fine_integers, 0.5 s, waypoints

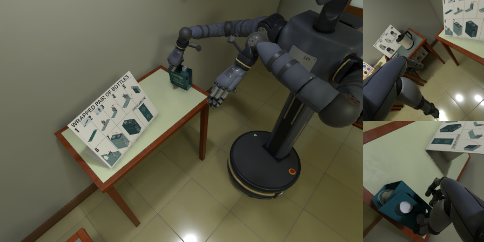R 423 -545 147, -16 -35 -92, 89 36 -29, 28, tips 16 17 107, 16 77 108, 6 43 74, -10 40 66, -22 39 59. L 509 -24 382, 0 0 -100, -100 0 0, 96, tips 15 12 123, 21 -106 124, 4 -106 125, -13 -107 122, -28 -104 102. Base. Camera 928 425 981, -29 -56 -78, -86 51 -5
42323,-54521,14675,16373,25459,-5918,2845,1617,1658,10667,1645,7660,10765,632,4345,7410,-962,4018,6607,-2158,3861,5907,50881,-2410,38193,-22213,22207,-1,9600,1509,1199,12309,2107,-10570,12422,399,-10624,12529,-1252,-10685,12156,-2813,-10445,10217,0,0,0

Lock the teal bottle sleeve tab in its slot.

42562,-54493,13993,16263,26186,-9095,2839,1612,1577,10649,1652,7612,10763,629,4369,7340,-967,4017,6620,-2113,3875,5826,50892,-2411,38188,-22214,22218,-6,9600,1509,1199,12309,2107,-10570,12422,399,-10624,12528,-1252,-10685,12156,-2813,-10445,10217,-7,-1,-4
